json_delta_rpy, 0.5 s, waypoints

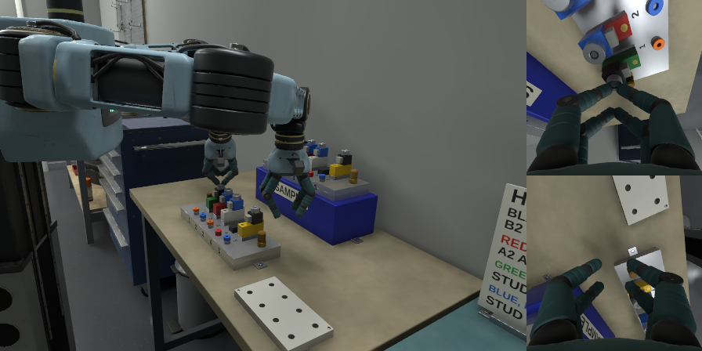R 466 -99 991, 0 0 -100, -100 4 0, 32, tips 19 -24 131, 19 24 131, -19 24 131, -19 -23 131. L 354 193 972, 3 37 -93, -100 9 0, 4, tips 19 10 128, 19 -10 129, -19 -5 127, -19 6 127. Base. Camera 264 -788 1288, 20 93 -30, 98 -21 2

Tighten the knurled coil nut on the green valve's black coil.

{"right": {"position": {"x": 0.4, "y": -0.1, "z": -0.1}, "thumb": {"thumb_x": 0.0, "thumb_y": 0.1, "thumb_z": 0.0}, "index": {"index_x": 0.0, "index_y": 0.2, "index_z": -0.1}, "middle": {"middle_x": 0.0, "middle_y": 0.0, "middle_z": -0.6}, "ring": {"ring_x": 0.0, "ring_y": -0.5, "ring_z": -0.6}}, "left": {"position": {"x": 4.4, "y": -1.2, "z": -3.4}, "rotation": {"roll": 0.4, "pitch": -0.2, "yaw": -16.0}, "grip": 0.00, "thumb": {"thumb_x": -0.6, "thumb_y": -13.1, "thumb_z": -6.0}, "index": {"index_x": 0.0, "index_y": 23.1, "index_z": -13.1}, "middle": {"middle_x": 0.0, "middle_y": 16.0, "middle_z": -9.0}, "ring": {"ring_x": 0.0, "ring_y": -16.0, "ring_z": -9.0}}}
